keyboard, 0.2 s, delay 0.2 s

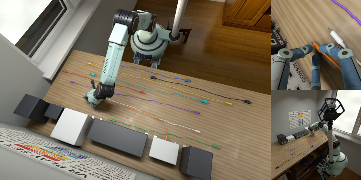R -345 841 318, -61 79 9, 78 62 -12, 17, tips 0 -16 147, 15 8 146, -14 8 147. Base. Camera 1649, -5 91 41, 100 6 0

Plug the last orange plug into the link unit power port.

> f4
